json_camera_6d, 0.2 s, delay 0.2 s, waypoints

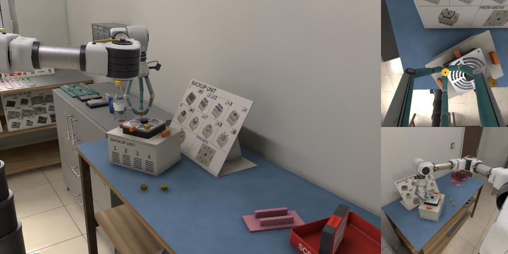R -196 -61 1491, -1 94 35, 2 35 -94, 15, tips 0 -12 198, 14 8 198, -12 8 199. Base. Camera 1463, 1 -94 -35
{"arm": {"position": [-0.196, -0.061, 1.491], "rotation": [1.000, 0.000, 0.016, 0.015, 0.350, -0.937], "gripper": 0.015, "thumb": [0.000, -0.012, 0.198], "index": [0.014, 0.008, 0.198], "middle": [-0.012, 0.008, 0.199]}, "base": [0.000, 0.000, 0.000]}

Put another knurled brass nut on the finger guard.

{"arm": {"position": [-0.195, -0.055, 1.493], "rotation": [1.000, 0.000, 0.016, 0.015, 0.350, -0.937], "gripper": 0.001, "thumb": [0.001, -0.001, 0.195], "index": [-0.004, -0.002, 0.191], "middle": [0.005, 0.001, 0.192]}, "base": [0.000, 0.000, 0.000]}
